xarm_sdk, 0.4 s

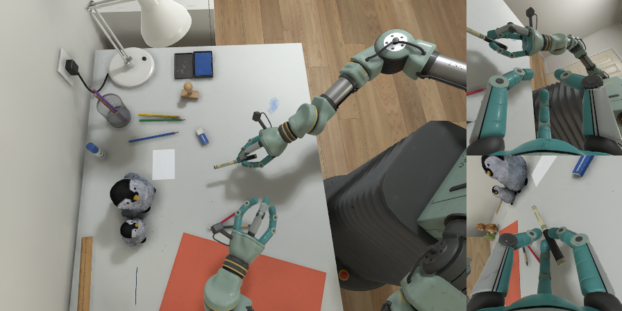R 537 241 83, 37 74 -57, -25 -51 -82, 13, tips 0 -13 147, 13 8 147, -12 9 147. L 395 333 197, 26 -96 -14, 4 -13 99, 39, tips 0 28 147, 24 -14 147, -23 -14 146. Camera 391 480 962, 19 -24 -95, -75 -66 2
right.set_servo_cartesian([536.9, 241.4, 83.3, -124.5, -0.2, -26.2])
right.set_gripper_position(80)
right.move_thumb(0.0, -12.9, 146.5)
right.move_index(12.9, 8.5, 147.3)
right.move_middle(-12.5, 9.5, 147.4)
left.set_servo_cartesian([394.8, 333.0, 196.7, 97.8, 0.1, 15.0])
left.set_gripper_position(232)
left.move_thumb(0.0, 27.5, 146.6)
left.move_index(23.8, -13.8, 146.8)
left.move_middle(-23.3, -13.6, 146.5)

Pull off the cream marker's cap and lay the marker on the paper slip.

right.set_servo_cartesian([497.4, 172.9, 112.5, -123.0, 0.2, -5.8])
right.set_gripper_position(1)
right.move_thumb(0.0, -12.8, 146.5)
right.move_index(4.7, 5.3, 143.5)
right.move_middle(-4.5, 4.4, 143.2)
left.set_servo_cartesian([406.2, 292.9, 173.7, 97.8, 0.1, 15.2])
left.set_gripper_position(234)
left.move_thumb(0.0, 27.6, 146.5)
left.move_index(23.6, -14.3, 146.6)
left.move_middle(-23.6, -13.9, 146.6)
